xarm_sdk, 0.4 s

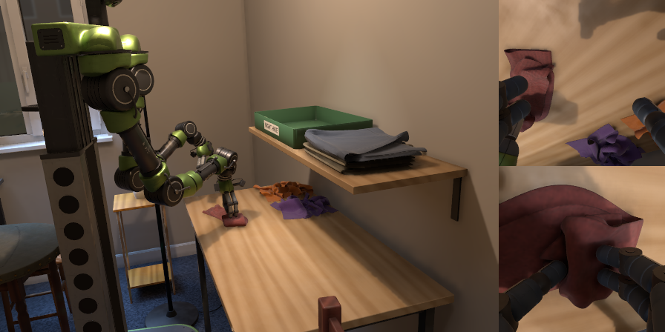R 409 146 36, 10 -33 -94, 27 -90 35, 26, tips 0 -22 146, 12 21 147, -12 21 147. L 355 397 140, 24 -26 -94, 69 73 -2, 90, tips 0 54 145, 12 -54 146, -12 -53 147. Base. Camera 322 -1433 670, 11 96 -27, 99 -13 -6
right.set_servo_cartesian([409.1, 145.8, 36.0, 159.8, 0.0, 16.7])
right.set_gripper_position(175)
right.move_thumb(0.0, -22.2, 145.7)
right.move_index(11.5, 20.9, 146.9)
right.move_middle(-11.5, 20.8, 146.8)
left.set_servo_cartesian([355.5, 396.6, 140.3, -178.6, 20.4, 137.2])
left.set_gripper_position(609)
left.move_thumb(0.0, 54.0, 145.1)
left.move_index(11.5, -54.0, 146.0)
left.move_middle(-11.5, -52.9, 146.5)
base.move(0.0, 0.0, 0.0)

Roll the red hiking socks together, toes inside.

right.set_servo_cartesian([407.7, 152.5, 61.6, 168.5, 0.1, 16.6])
right.set_gripper_position(177)
right.move_thumb(0.0, -22.5, 145.8)
right.move_index(11.5, 21.3, 147.0)
right.move_middle(-11.5, 20.9, 147.0)
left.set_gripper_position(607)
left.move_thumb(0.0, 54.2, 145.1)
left.move_index(11.5, -54.4, 145.9)
left.move_middle(-11.5, -53.6, 145.9)
base.move(0.0, 0.2, 0.0)
